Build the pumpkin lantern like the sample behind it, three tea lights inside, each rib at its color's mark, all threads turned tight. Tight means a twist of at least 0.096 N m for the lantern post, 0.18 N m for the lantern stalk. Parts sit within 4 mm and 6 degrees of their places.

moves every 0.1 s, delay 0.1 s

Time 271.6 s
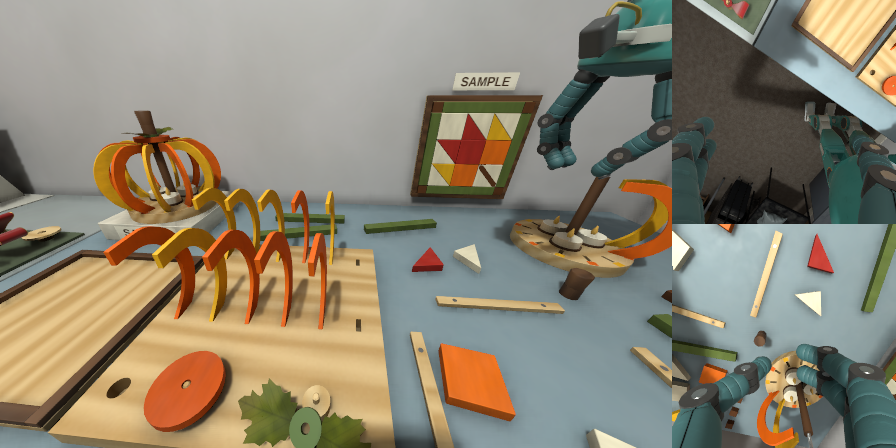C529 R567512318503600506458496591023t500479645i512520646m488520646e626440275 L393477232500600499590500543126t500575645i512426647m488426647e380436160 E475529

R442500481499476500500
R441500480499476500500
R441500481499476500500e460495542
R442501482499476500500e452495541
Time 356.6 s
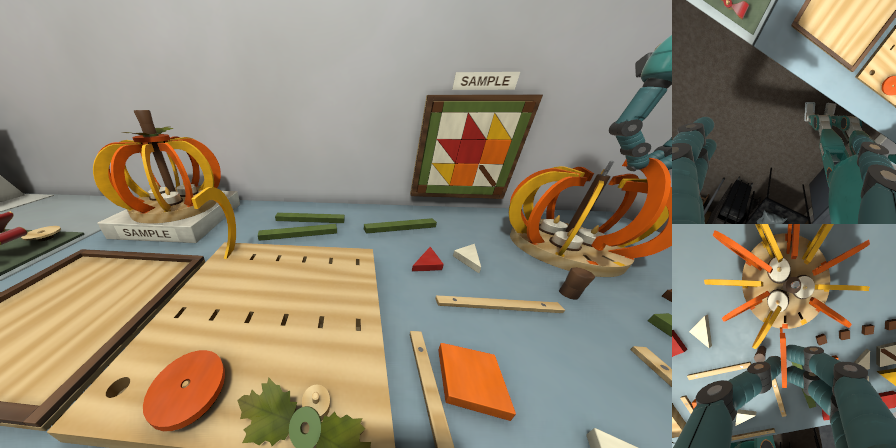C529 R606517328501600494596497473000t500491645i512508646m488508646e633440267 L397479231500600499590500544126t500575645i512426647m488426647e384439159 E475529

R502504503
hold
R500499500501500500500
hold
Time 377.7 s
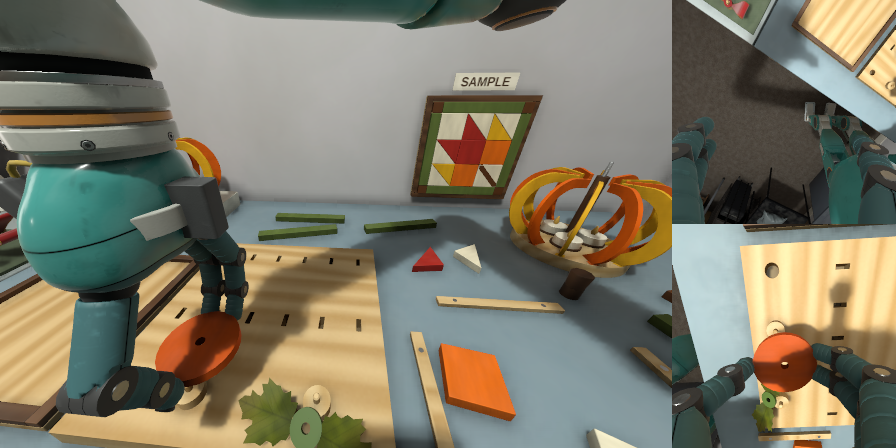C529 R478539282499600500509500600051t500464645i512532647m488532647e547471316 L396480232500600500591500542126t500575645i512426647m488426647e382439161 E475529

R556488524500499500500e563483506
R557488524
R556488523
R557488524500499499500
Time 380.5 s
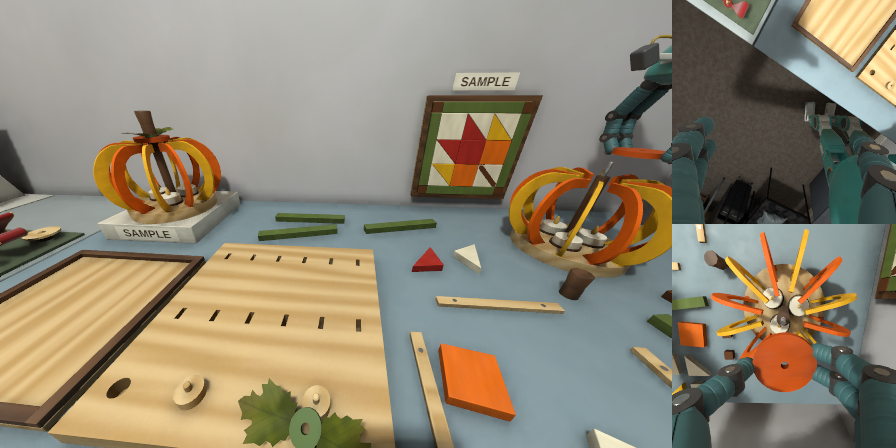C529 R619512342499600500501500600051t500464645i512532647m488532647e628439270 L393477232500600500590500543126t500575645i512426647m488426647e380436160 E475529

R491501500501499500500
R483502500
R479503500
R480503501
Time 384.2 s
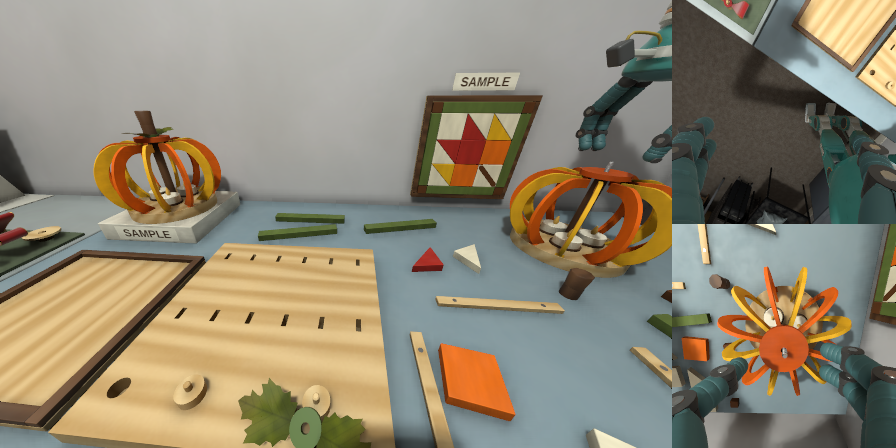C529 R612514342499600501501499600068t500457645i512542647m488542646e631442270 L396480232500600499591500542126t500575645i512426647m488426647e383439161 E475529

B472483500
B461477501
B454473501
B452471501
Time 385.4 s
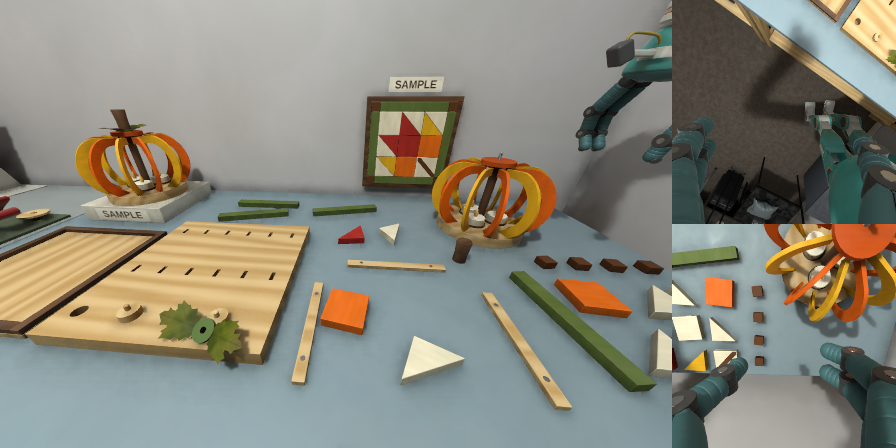C528 R612512341499600501500499600068t500457645i512542647m488542646e632440270 L397478230500600499590500543126t500575645i512426647m488426647e385437158 E475529

hold
hold
hold
hold
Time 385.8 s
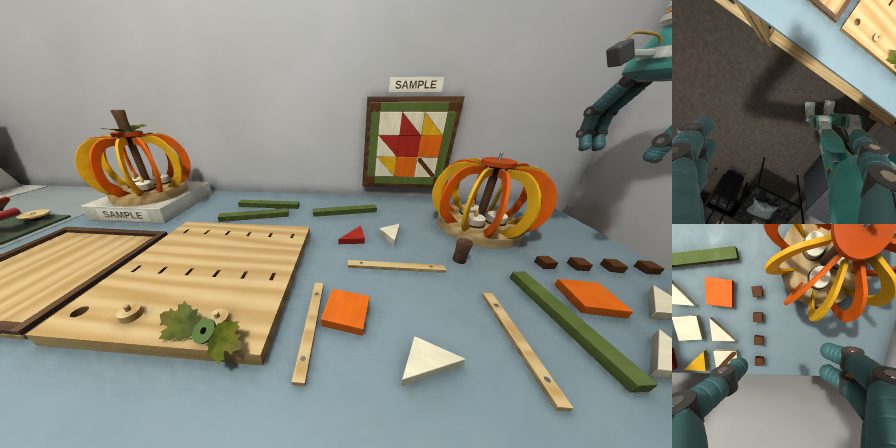C528 R613512341499600501500499600068t500457645i512542647m488542646e632440270 L397478229500600500590500543126t500575645i512426647m488426647e385437158 E475529

hold
R487502495500498499500t500498500i500502500m500503500
R472503489500496499500t500489500i500511500m500511500
R458504483500493498500t500481500i500519500m500519500
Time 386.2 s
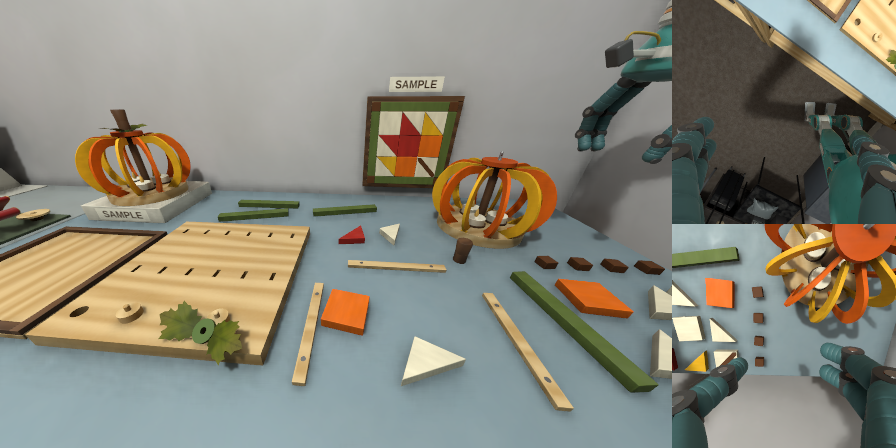C528 R609512339500600501498499600071t500456645i512543647m488543647e632440270 L398478229500600499590500543126t500575645i512426647m488426647e385437158 E475529

R449505479501490496500t500475500i500524500m500520501
R443506477501487496500t500480500i500519500m500521500
R441506476501486496500t500488500i500513499m500515499
R440507476501486495500t500494500i500508499m500509499
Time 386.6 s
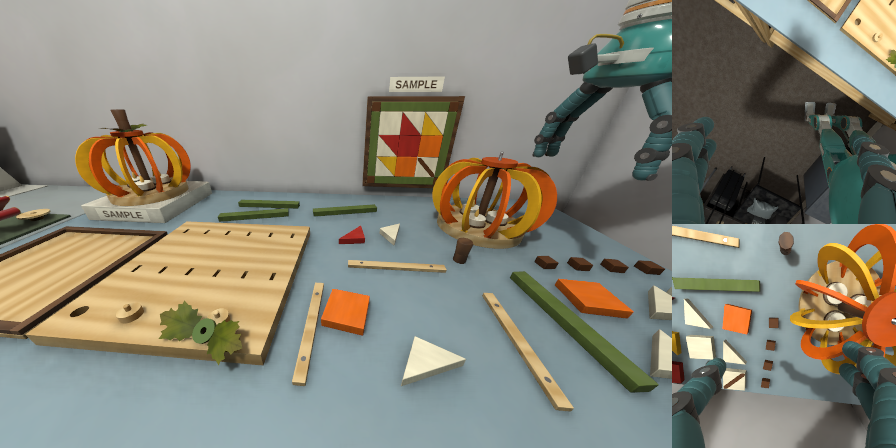C528 R587514330505600502482499598122t500430646i512569647m488568647e630441274 L398478229500600499590500543126t500575645i512426647m488426647e385437158 E475529

R440508476501486495500t500496500i500504500
R439510477501486496500t500498500i500502500
R440510477501486496500e468517543
R440511477502486496500
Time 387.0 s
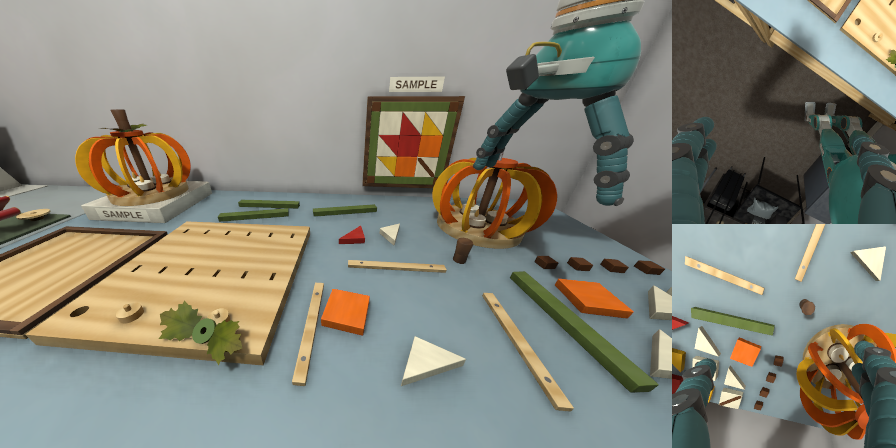C528 R561518320512599506461499592126t500425646i512574646m488574646e620448291 L398478229500600499590500543126t500575645i512426647m488426647e385437158 E475529

R440510477503486496500
R440511477502486496500
R440511478502486497500
R440512477503485497500e431518531
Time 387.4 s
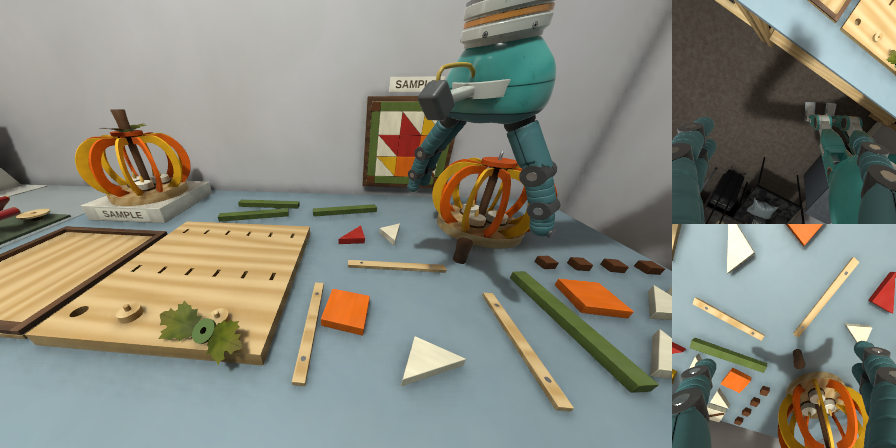C528 R535523310516598513443499582126t500425646i512574647m488574646e596458309 L398478229500600499590500543126t500575645i512426647m488426647e385437158 E475529

R441512477504485497500e427515524
R441512477504486497500e425515515
R440512477503486497500
R440512477503486497500
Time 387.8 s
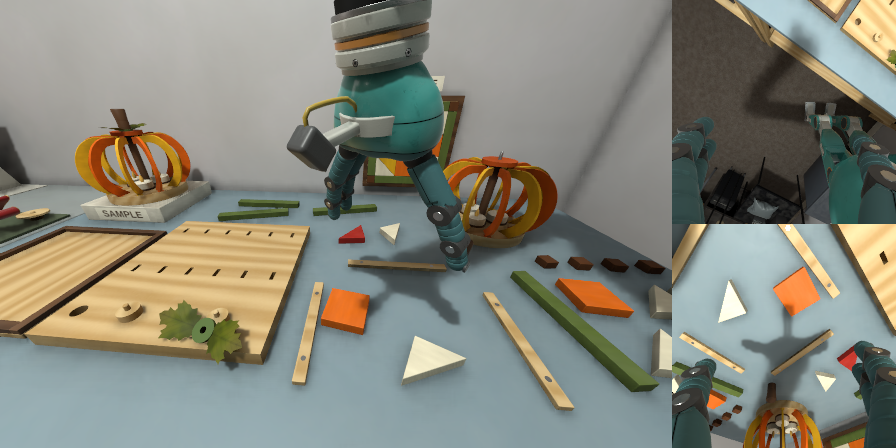C529 R505531304518596522427498568126t500425646i512574647m488574646e559467320 L393480234500600499590500543126t500575645i512426647m488426647e380440162 E475529

R441513477504486497500e427503492
R441512477505485498500e430494485
R441511477504485499500e435497480
R444513478504486499500e443505476
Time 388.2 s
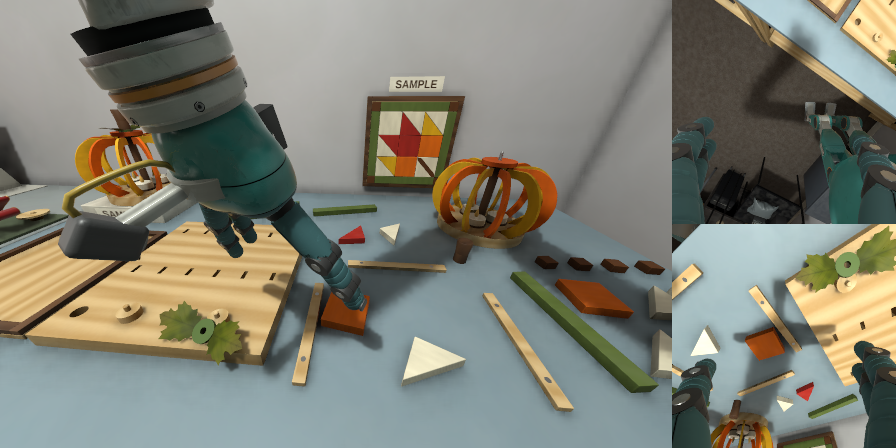C528 R484533291516593532413498550126t500425646i512574647m488574646e532465310 L398478229500600499590500543126t500575645i512426647m488426647e385437158 E475529

R450516482504488499500e451510475
R464518490503491500500
R480520497501494500500
R492512501
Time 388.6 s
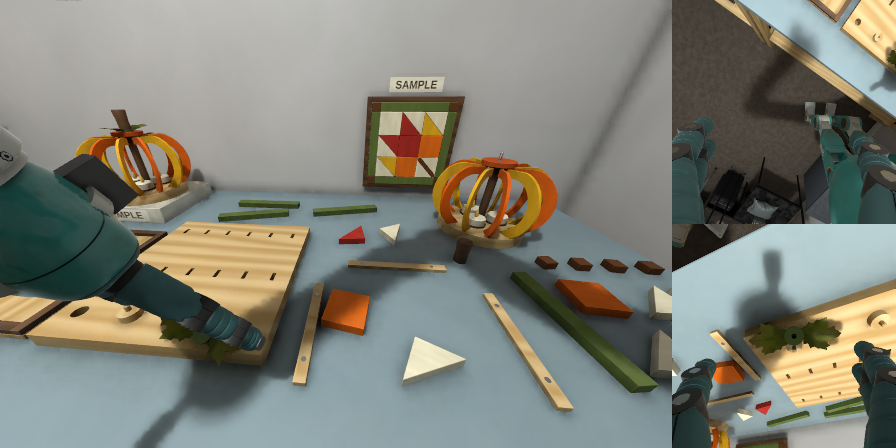C528 R465541285513592538407498536126t500425646i512574647m488574646e517470301 L398478229500600499590500543126t500575645i512426647m488426647e385437158 E475529

R498504501
hold
hold
R502507503500499500500
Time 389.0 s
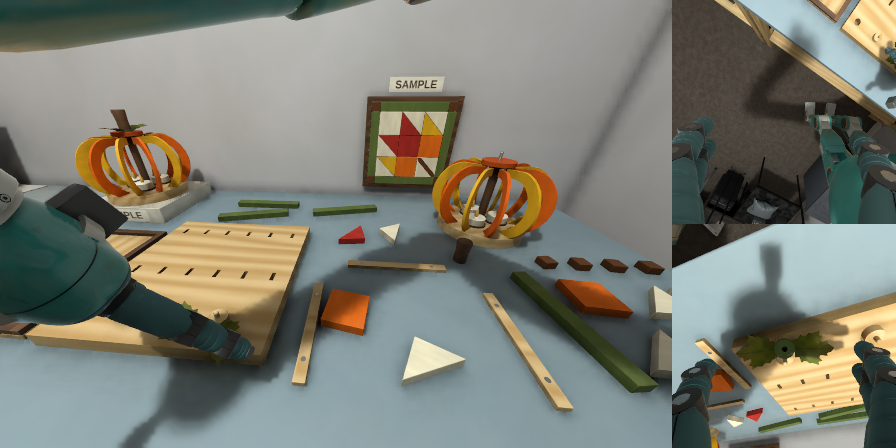C528 R463543285512592538406498535126t500425646i512574647m488574646e516470301 L398478229500600500590500543126t500575645i512426647m488426647e385437158 E475529

R504513506
R504515507
R503512505
R501509504
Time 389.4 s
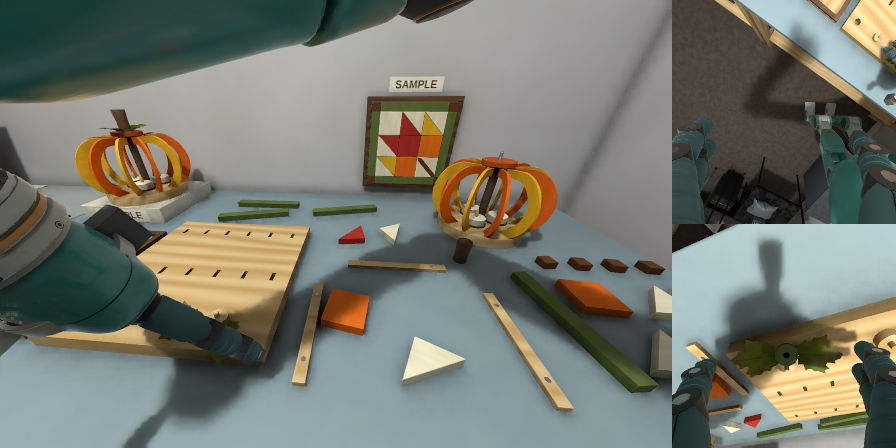C528 R465548287512592538406498534126t500425646i512574647m488574646e518473302 L398478229500600499590500543126t500575645i512426647m488426647e385437158 E475529

R501506503
hold
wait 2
Rt500508500i500492500m500491500
Rt500512500i500488500m500487500
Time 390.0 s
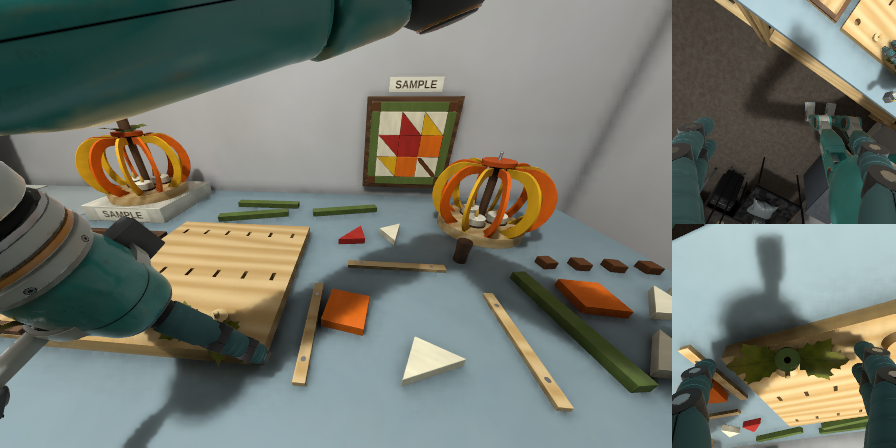C528 R465550288512592538406498534126t500425646i512574647m488574646e518474302 L398478229500600499590500543126t500575645i512426647m488426647e385437158 E475529

Ri500489500m500488500
Rt500507499i500496500m500496500
Rt500499500
Ri500498501m500498501
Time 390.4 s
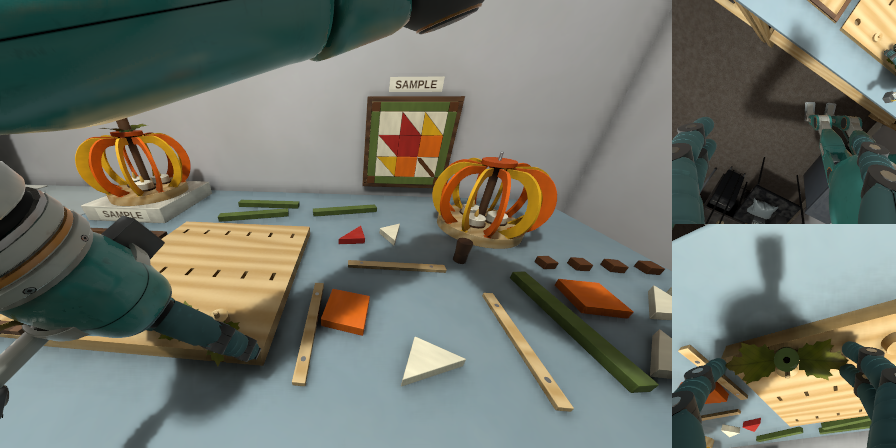C528 R465550288512592538406498534109t500436646i512563647m488562647e518474302 L398478229500600499590500543126t500575645i512426647m488426647e385437158 E475529

Rt500499501i500496501m500496501
Rt500503501i500495500m500494500
hold
Rt500504501
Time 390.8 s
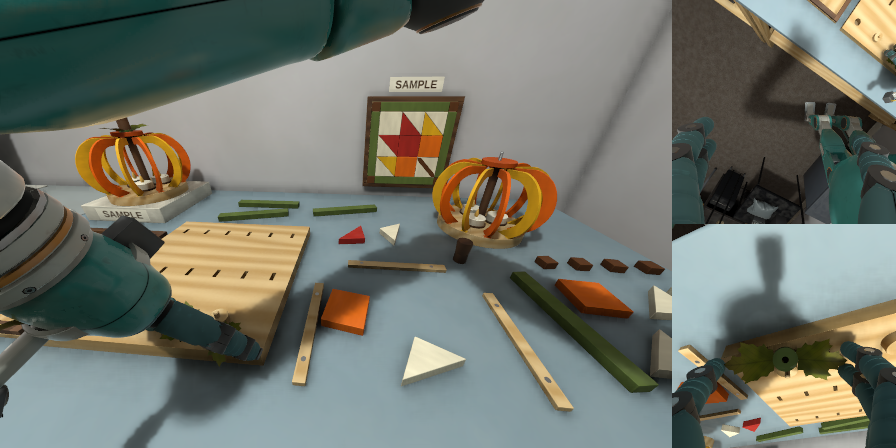C528 R465550288512592538406498534109t500434646i512560647m488559647e518474302 L398478229500600499590500543126t500575645i512426647m488426647e385437158 E475529

Rt500505500i500497500
Rt500506500m500497500
Ri500496501m500496501
Rt500505501
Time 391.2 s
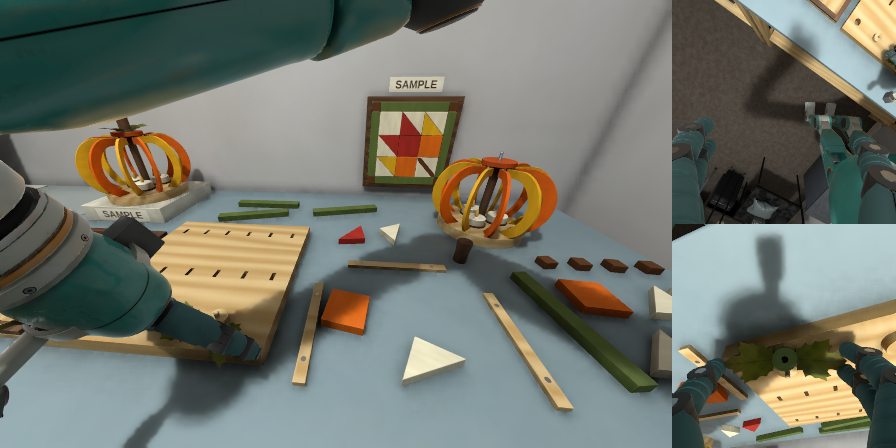C528 R465550288512592538406498534107t500435646i512560647m488559646e518474302 L398478229500600499590500543126t500575645i512426647m488426647e385437158 E475529

hold
hold
hold
hold
R499498499
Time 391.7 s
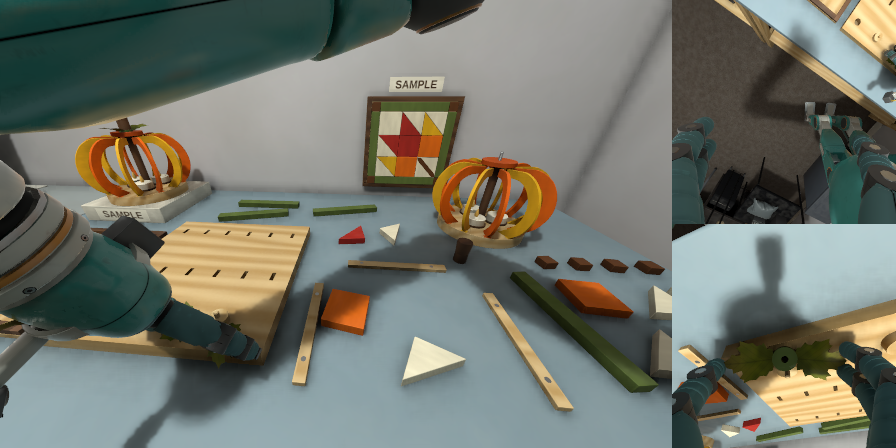C528 R465550288512592538406498534107t500435646i512560647m488559647e518474302 L398478229500600499590500543126t500575645i512426647m488426647e385437158 E475529

R499496499
R500494499
R500492499t500503500
R500490498497500501500t500500499i500503499m500504499
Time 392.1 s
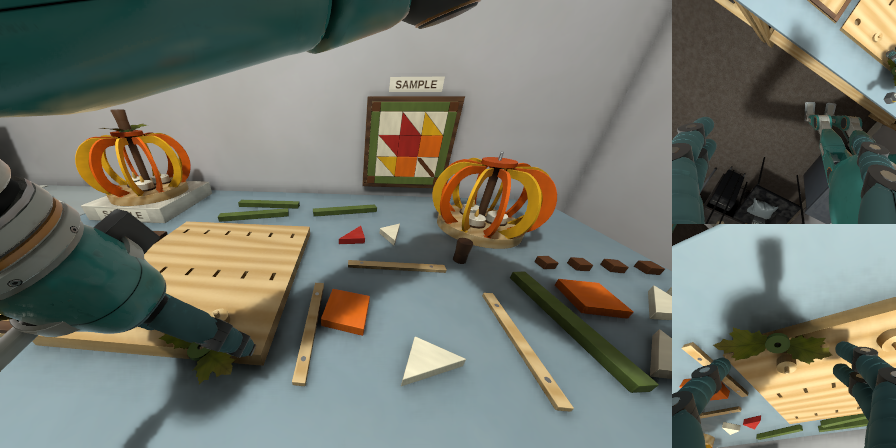C528 R465547287512592538406498534099t500440647i512557648m488556647e518473302 L398478229500600499590500543126t500575645i512426647m488426647e385437158 E475529

R500490498493500502500i500503499m500504499
R500491499489500503500
R500493501486500504500
R500494501484500505500
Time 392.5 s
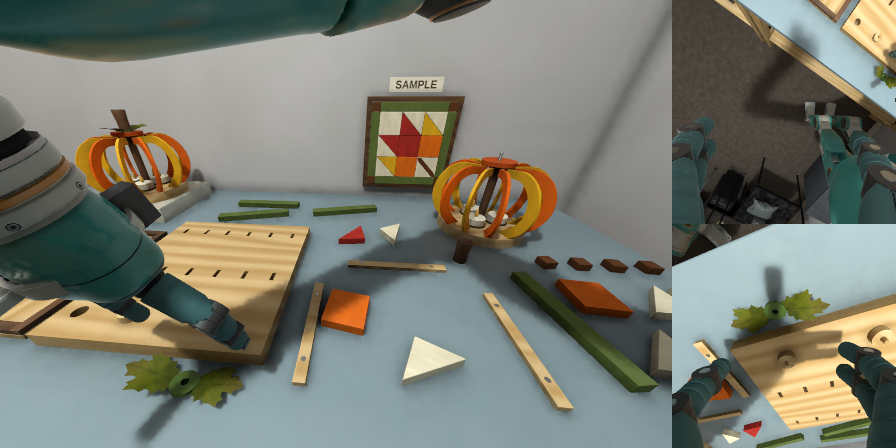C528 R465543287507597524406499534103t500439646i512559647m488559647e525472306 L398478229500600500590500543126t500575645i512426647m488426647e385437158 E475529

R500495501486500504500
R500498500493500502500
R500500500498500501500
hold
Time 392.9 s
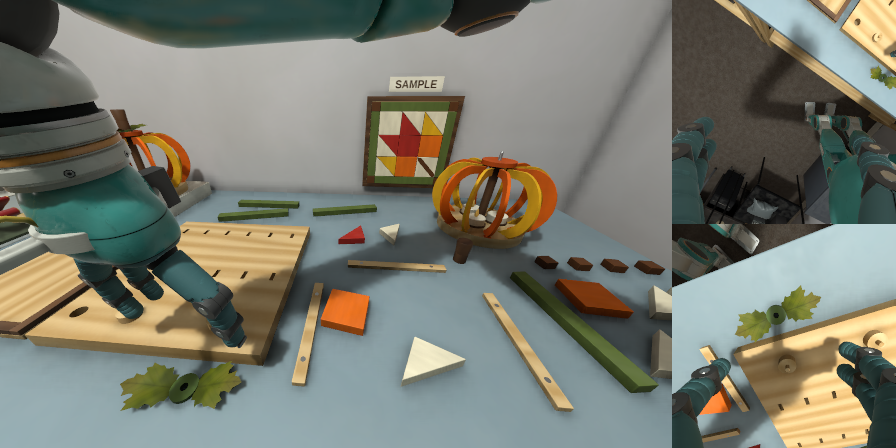C528 R464542286503599512406499534103t500439646i512560647m488559647e530473308 L397478229500600499590500543126t500575645i512426647m488426647e385437158 E475529

R500500500
R500500500
R494501497499496502500
R486503493498491505500
R480504489497486508500
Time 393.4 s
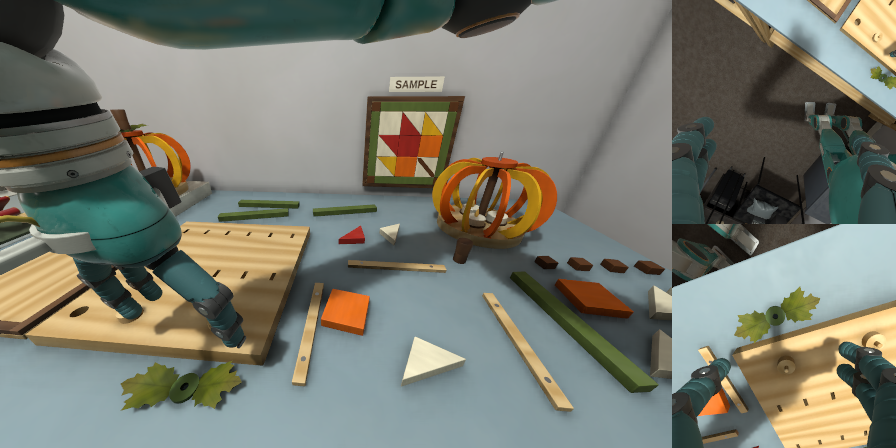C528 R463543286501599510405497530103t500439646i512560647m488559647e529474308 L398478229500600499590500543126t500575645i512426647m488426647e385437158 E475529

R477505488496482511500
R477507488495481511500
R479511489495482510500
R484514492497488507500
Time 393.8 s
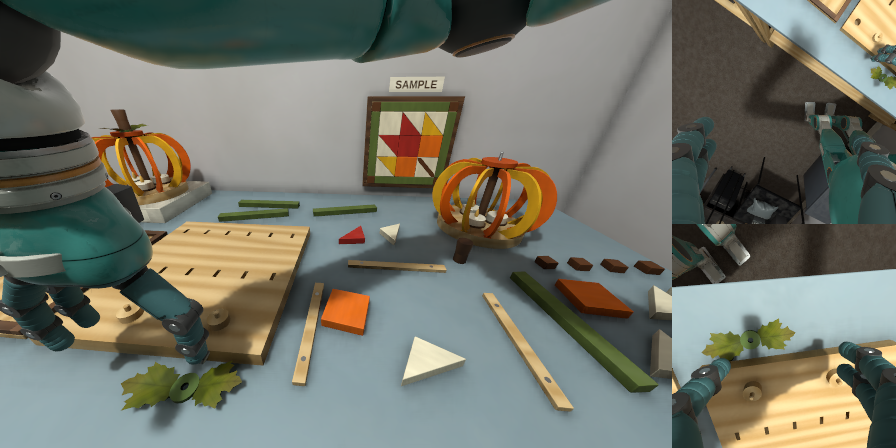C528 R453545280484599502401484505103t500439646i512560647m488559647e530479308 L398478229500600499590500543126t500575645i512426647m488426647e385437158 E475529

R491516495
R497514498
R499510499
R500506500
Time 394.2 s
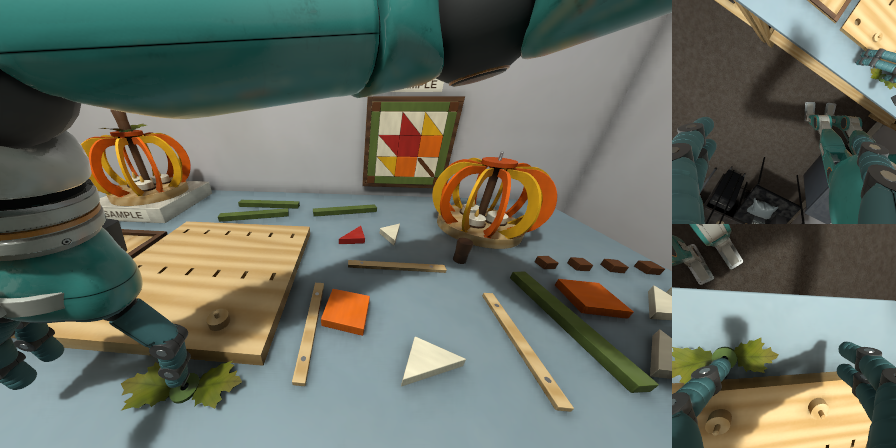C528 R449551278480598499402480499103t500439646i512560647m488559647e529483306 L398478229500600499590500543126t500575645i512426647m488426647e385437158 E475529

R500504500
R500503501
hold
hold
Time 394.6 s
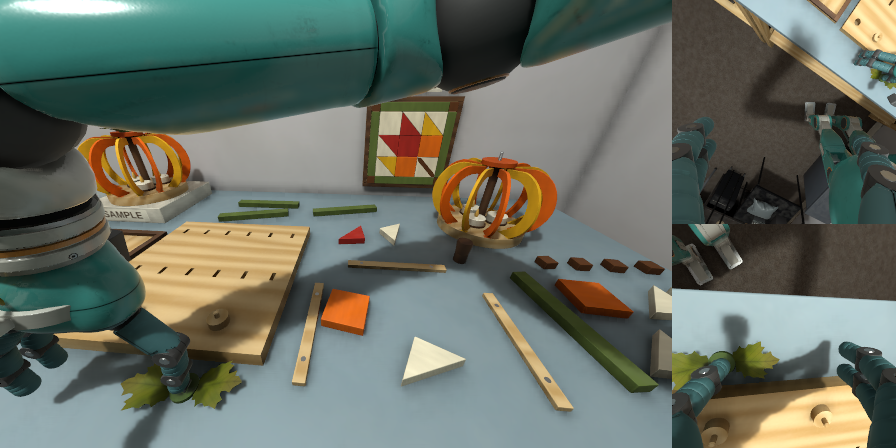C528 R449553278480598499402480499103t500439645i512560647m488559647e528484306 L398478229500600500590500543126t500575645i512426647m488426647e385437158 E475529

R501501498
R500501495
R500501492
R499501489
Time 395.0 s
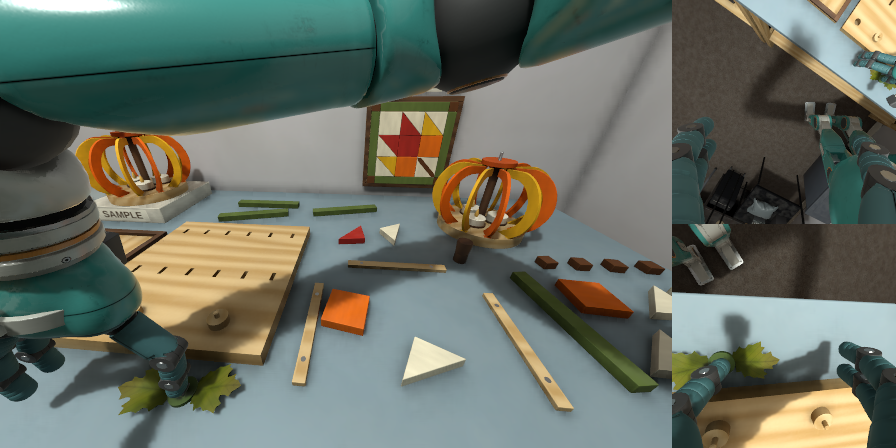C528 R449553277480598499402480499103t500439645i512560647m488559647e528484305 L398478229500600499590500543126t500575645i512426647m488426647e385437158 E475529

R499501487
R499501486t500501500
R499501487
R499501489
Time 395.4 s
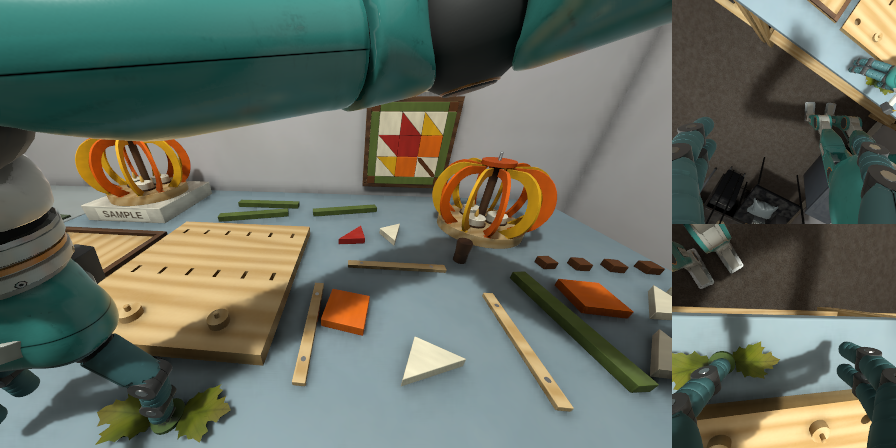C528 R448553271480598499402480499103t500440645i512560647m488559647e526485304 L398478229500600499590500543126t500575645i512426647m488426647e385437158 E475529

R499501491e496498498
R500501493
R500501496
R500500498
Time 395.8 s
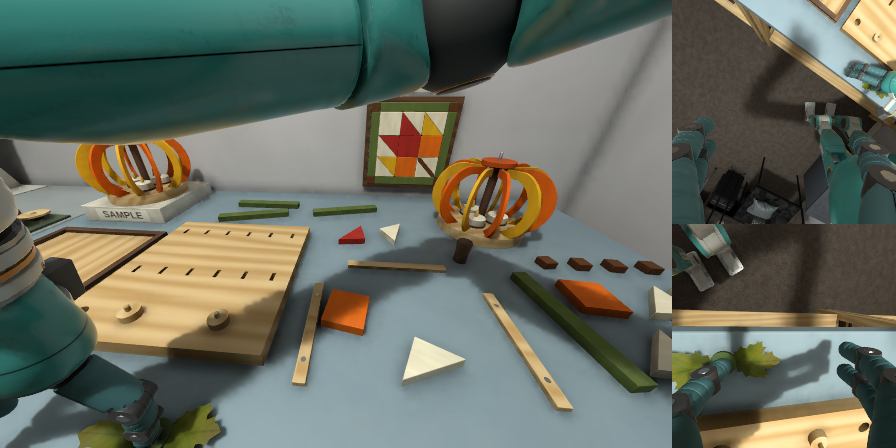C528 R448553269480598499402480499102t500440645i512560647m488559647e524484303 L398478229500600499590500543126t500575645i512426647m488426647e385437158 E475529

R500493500
R501485500499501499500
R507477500499510494500t500499500
R513475500500518488500
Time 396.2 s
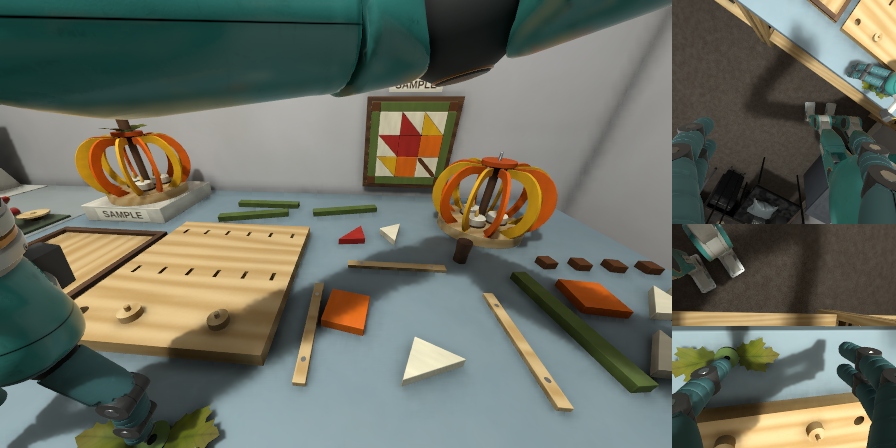C528 R450547268484599500401484505102t500440645i512560647m488559647e524481304 L398478229500600499590500543126t500575645i512426647m488426647e385437158 E475529

R515479500499519487500
R514486501499516489500
R509493501499510493500
R503498500
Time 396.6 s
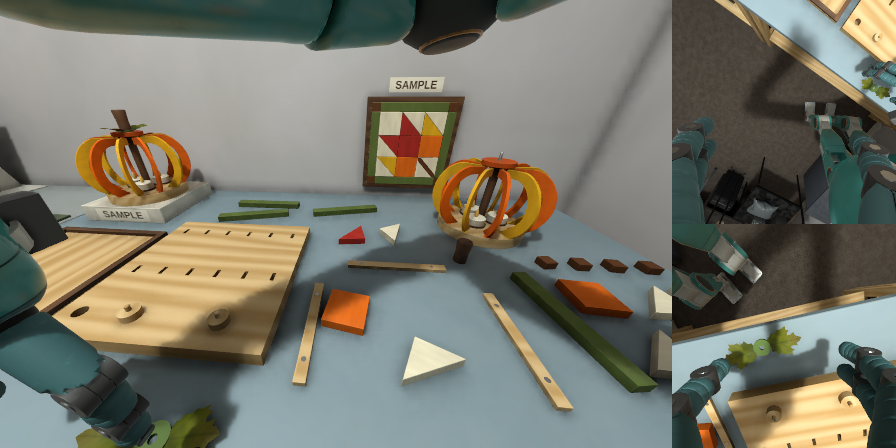C528 R456540269500600500404500527103t500439645i512560647m488559647e521477303 L398478229500600499590500543126t500575645i512426647m488426647e385437158 E475529

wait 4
Ri500501500m500501500
Rt500497501i500504501m500505501
Rt500492501i500509500m500506501
Rt500487500i500510500m500512500
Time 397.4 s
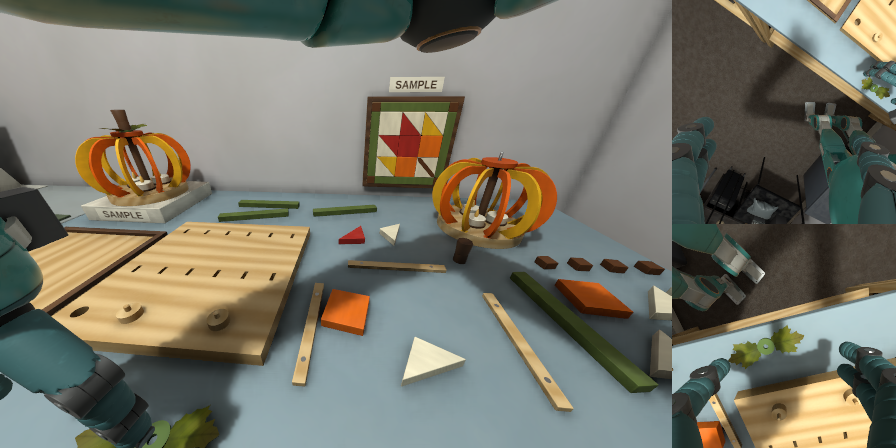C528 R456541269500600500404500528108t500437646i512562647m488562647e521477303 L398478229500600499590500543126t500575645i512426647m488426647e385437158 E475529

Rt500491500i500506500
Ri500504500m500507499
Ri500504500
Rt500498500
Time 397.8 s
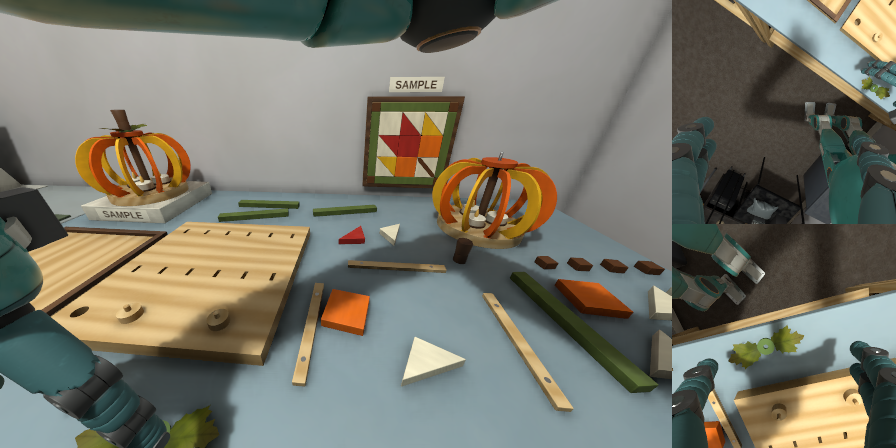C528 R456541269500600500404500527126t500426646i512574647m488573646e521477303 L398478229500600499590500543126t500575645i512426647m488426647e385437158 E475529

Rm500501500
R500500500500501500500t500508499i500491500m500491500
R500500500500502500500t500512500i500488500m500487500
R501501500500504500500i500489499
R501501500500506500500t500508499i500490499m500489499
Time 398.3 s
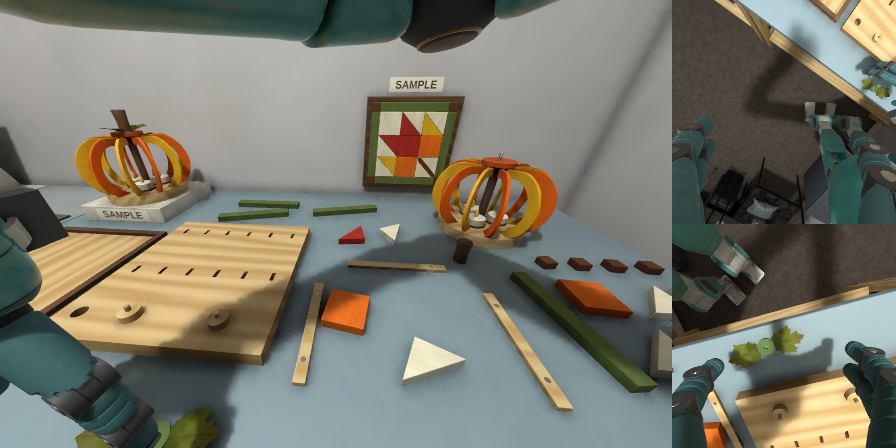C528 R456541269500600500405500531109t500436646i512563647m488562647e521477303 L398478229500600499590500543126t500575645i512426647m488426647e385437158 E475529

R502501500500508500500t500507500i500489500m500488500
R502502500500510500500t500506500i500488500m500488500
R503502501500512500500t500506500i500488500m500487499
R503502501500514500500t500507499i500488496m500488494
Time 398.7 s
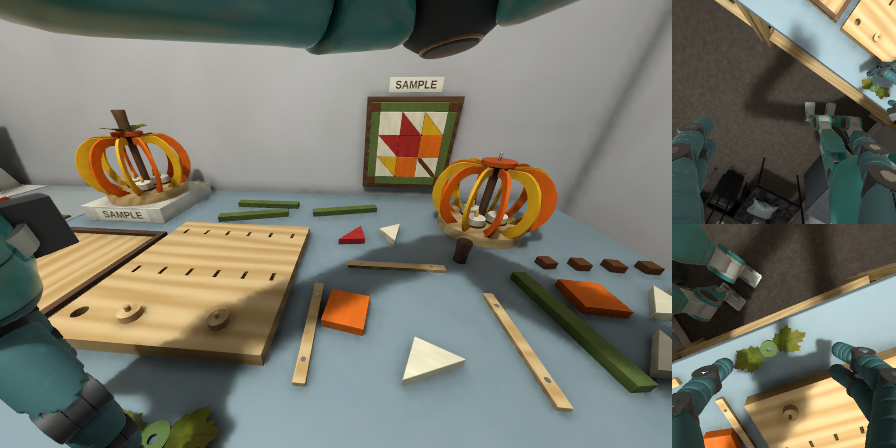C528 R457541269500600500410500544088t500443646i512550647m488548646e522478303 L398478229500600499590500543126t500575645i512426647m488426647e385437158 E475529

R503503500500516500500t500508499i500488491m500487489e503500502
R503503500500517500500t500508500i500487485m500487486
R503503500500517500500t500509497i500488487m500489489
R504503500500518500500t500510493i500490492m500495494
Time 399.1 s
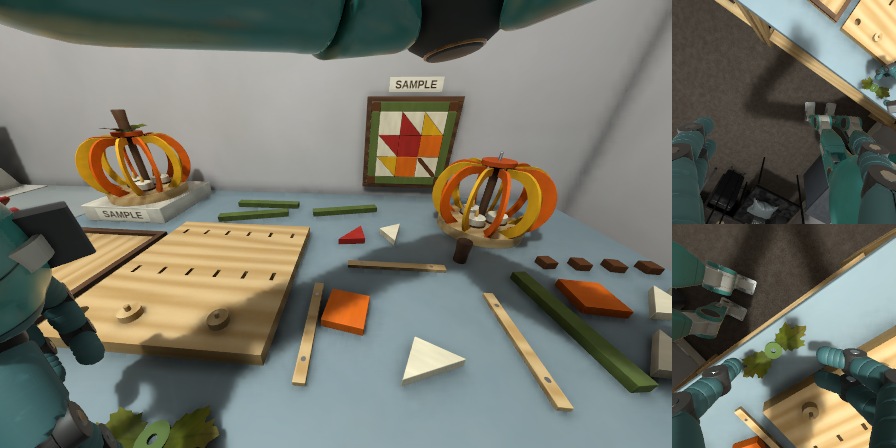C528 R458543269500600500424500565061t500453645i512533633m488531633e523479304 L398478229500600499590500543126t500575645i512426647m488426647e385437158 E475529

R504503500500519500500t500510490i500496497m500497498
R504503500500519500500t500513487i500497500m500497500
R504503500500519500500t500511490i500498500
R504503500500519500500t500507496i500499500m500499500
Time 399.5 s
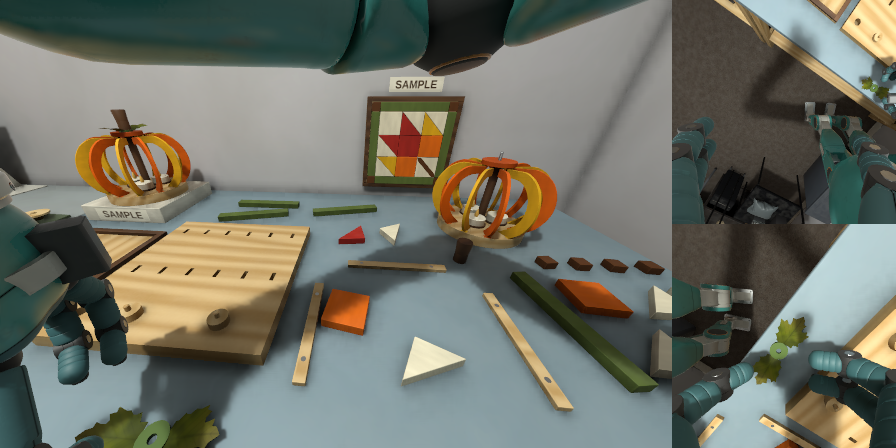C528 R460544269500600500446500584042t500469631i512528631m488527631e524481304 L398478229500600499590500543126t500575645i512426647m488426647e385437158 E475529

R503503501500518501500t500499504i500496499m500496499
R503503501500518501500t500494503i500499500m500499500
R503503500499517500500t500500498
R503503500499516500500m500501500
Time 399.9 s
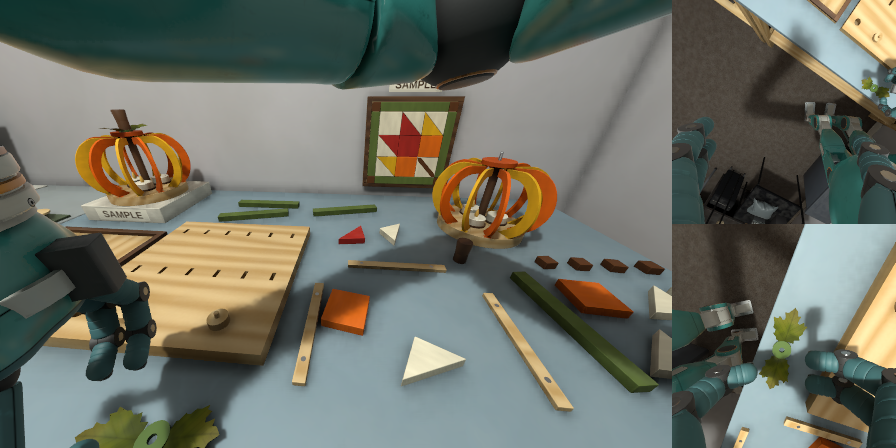C528 R461545269500600499471501596041t500467633i512526630m488526631e526484305 L398478229500600499590500543126t500575645i512426647m488426647e385437158 E475529

R503502500500515500500t500504497e502500501
R503502500500513500500
R502502500500511500500t500503499
R502502500500509500500t500502500
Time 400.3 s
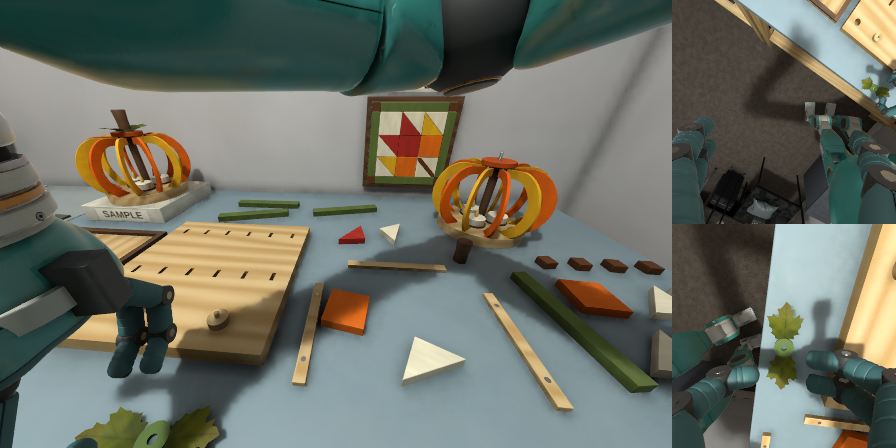C528 R462546269500600499491501600038t500471630i512526630m488526630e528485305 L398478229500600500590500543126t500575645i512426647m488426647e385437158 E475529

R501501500500506500500
R501500500500504500500
R501501500500503500500
R500503500
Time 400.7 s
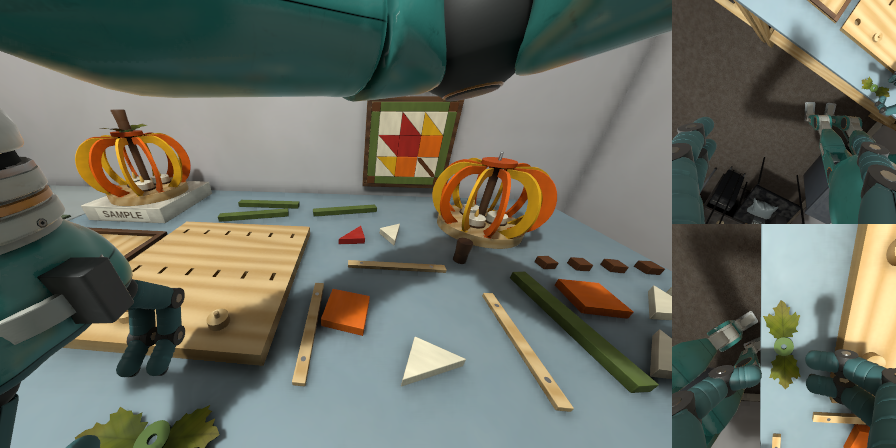C528 R463547269499600499499501600036t500472630i512526630m488526630e528486305 L398478229500600499590500543126t500575645i512426647m488426647e385437158 E475529

R500506500
R500508500
R500509500
R500510500
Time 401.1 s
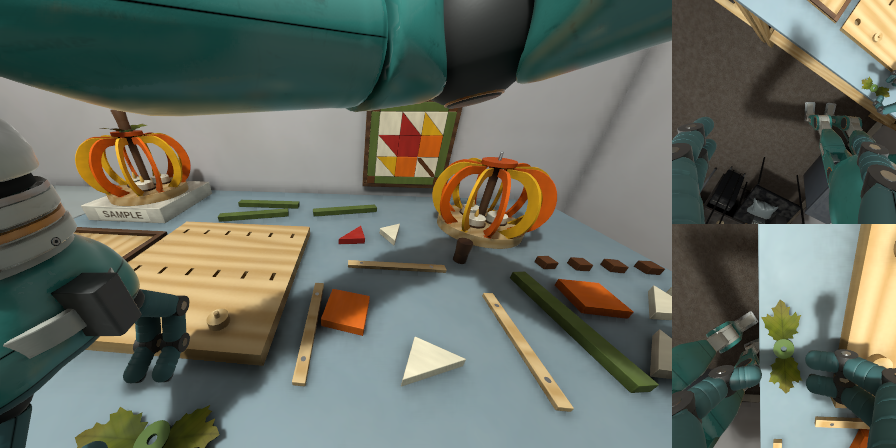C528 R463550269500600499499501600036t500472630i512526630m488526630e528487305 L398478229500600499590500543126t500575645i512426647m488426647e385437158 E475529

R500511500
R500511500
R500509500
R500506500
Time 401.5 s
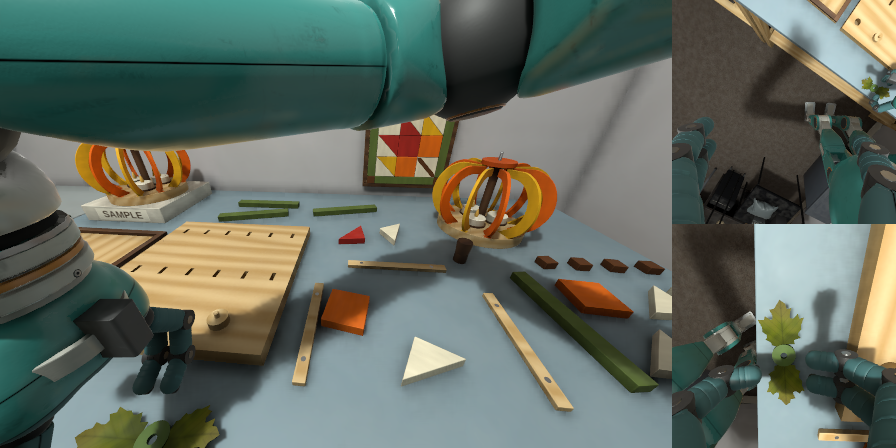C528 R463554269500600499499501600036t500472630i512526630m488526630e528490304 L398478229500600499590500543126t500575645i512426647m488426647e385437158 E475529

hold
R500501500
hold
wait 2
R500508500t500505500i500495500m500495500
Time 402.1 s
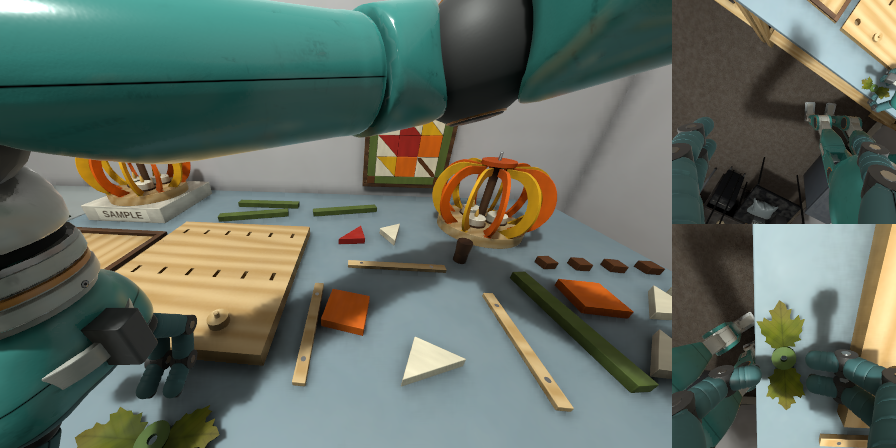C528 R463555269500600499499501600036t500472630i512526630m488526630e528490304 L398478229500600499590500543126t500575645i512426647m488426647e385437158 E475529

R500516501
R500515501i500495500m500495500
R500509500t500503500i500495500m500495500
Ri500495500m500495500
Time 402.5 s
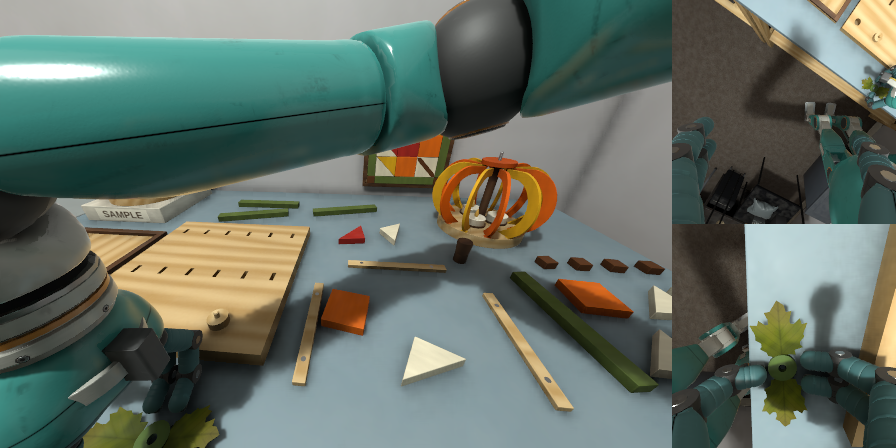C528 R463561269500600499499501600026t500477630i512520630m488521630e529493303 L398478229500600499590500543126t500575645i512426647m488426647e385437158 E475529

R500501500t500502499i500495500m500495500
Rt500503499i500495500m500495500
Rt500499499i500499500m500499500
Rt500501499i500499499m500499499
Rt500503499i500499499m500499499
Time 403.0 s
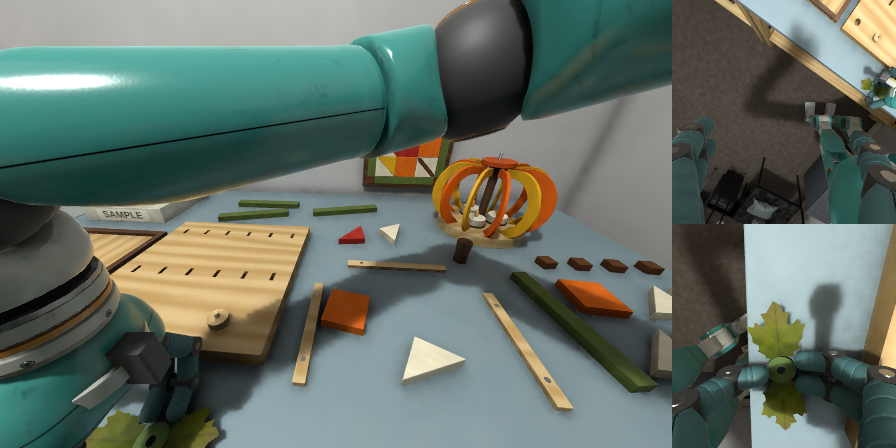C528 R463561269500600499499501600021t500478629i512516630m488517630e529493303 L398478229500600499590500543126t500575645i512426647m488426647e385437158 E475529

Rt500503499
Rt500504499i500497499m500497499
hold
R500501500
hold
R500500500
R500497500
R500493500
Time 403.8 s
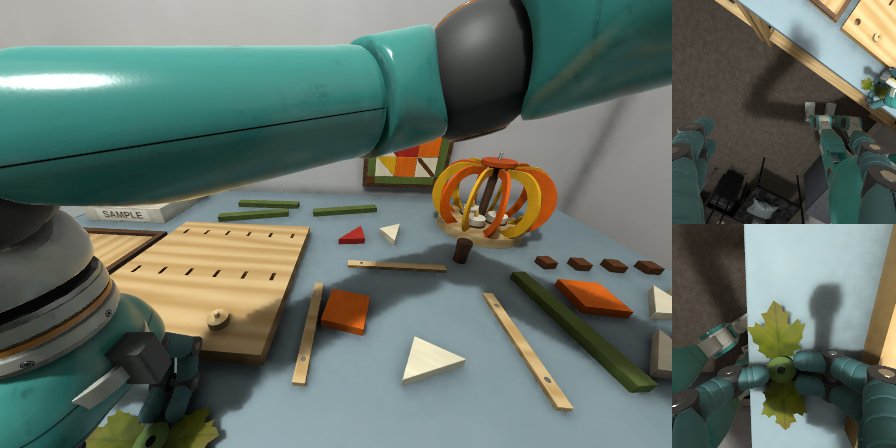C528 R463561269500600499499501600020t500479629i512516630m488516630e529493303 L398478229500600499590500543126t500575645i512426647m488426647e385437158 E475529

R500491500
R500490500
R500490500
R500491500
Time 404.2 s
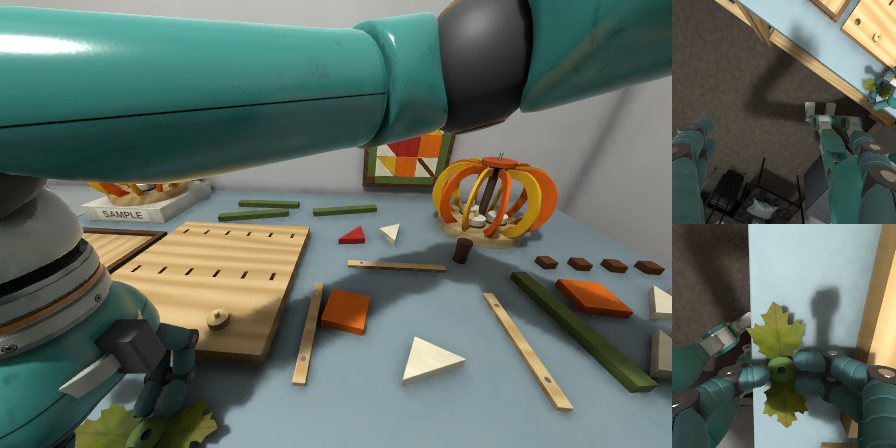C528 R463557269499600499499501600020t500479629i512516630m488516630e529491304 L398478229500600499590500543126t500575645i512426647m488426647e385437158 E475529

R500495500
hold
hold
R506490504
